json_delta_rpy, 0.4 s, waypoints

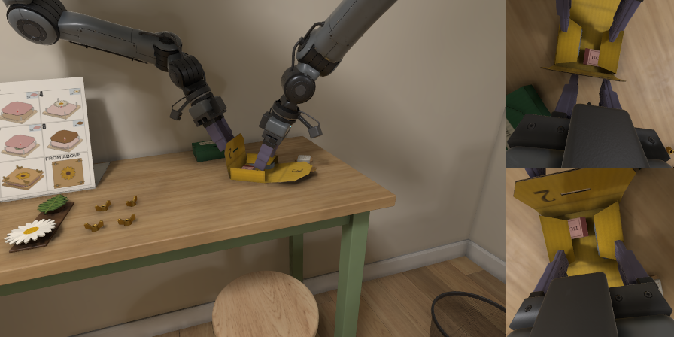R 390 -122 41, 4 43 -90, 100 3 6, 74. L 375 -19 80, 1 -47 -88, -100 -2 0, 35. Base. Camera -285 -368 310, 85 36 -38, 37 -93 -6

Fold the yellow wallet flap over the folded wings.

{"right": {"position": {"x": 0.9, "y": -0.8, "z": -3.0}, "rotation": {"roll": 0.7, "pitch": 0.7, "yaw": -0.5}, "grip": 0.83}, "left": {"position": {"x": 7.7, "y": -43.5, "z": -14.0}, "grip": 0.92}}
